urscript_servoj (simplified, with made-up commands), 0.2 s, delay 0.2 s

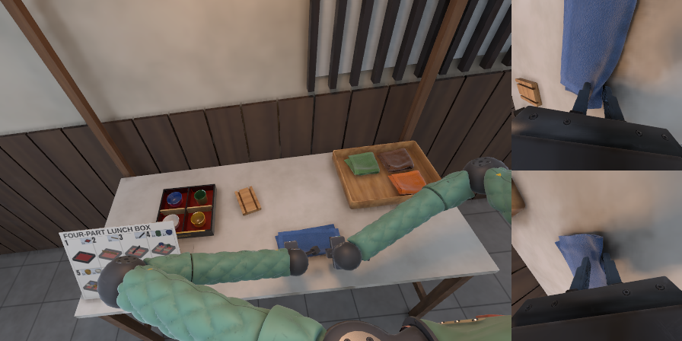R joints 70 13 -114 117 -150 89 26, 533 124 827, 52 0 -85, -85 -1 -52, 24. L joints 70 65 -118 133 13 -64 6, 532 295 828, 53 1 -85, -85 -1 -53, 24. Torso joints 797. Base. Camera 46 353 1878, 67 4 -74, -6 -99 -10
right: servoj([1.2277, 0.2300, -1.9895, 2.0469, -2.6245, 1.5519, 0.4576])
right: rq_move(199)
left: servoj([1.2218, 1.1379, -2.0561, 2.3209, 0.2330, -1.1154, 0.1035])
left: rq_move(198)
set_torso([0.797])
set_base([0.000, 0.000, 0.0000])

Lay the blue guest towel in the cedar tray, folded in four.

right: servoj([1.2229, 0.2292, -1.9701, 2.0929, -2.5882, 1.5810, 0.4699])
right: rq_move(192)
left: servoj([1.2320, 1.1704, -2.0604, 2.3727, 0.2718, -1.1362, 0.0685])
left: rq_move(191)
set_base([0.000, 0.000, -0.0001])
